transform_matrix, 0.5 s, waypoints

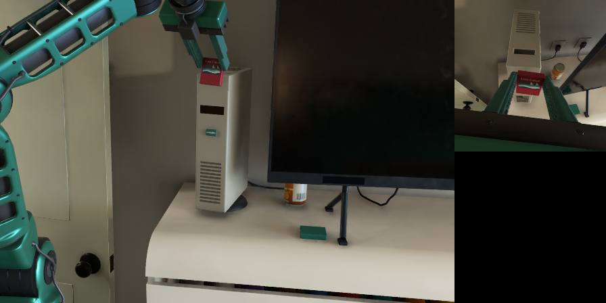R 633 -252 386, 68 28 -68, 35 -94 -4, 49. Camera -205 -1046 478, 73 64 -25, 67 -74 3
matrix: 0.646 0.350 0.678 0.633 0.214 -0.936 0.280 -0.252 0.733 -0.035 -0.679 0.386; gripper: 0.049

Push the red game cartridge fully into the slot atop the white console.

matrix: 0.568 0.430 0.702 0.631 0.236 -0.902 0.361 -0.241 0.788 -0.039 -0.614 0.404; gripper: 0.039
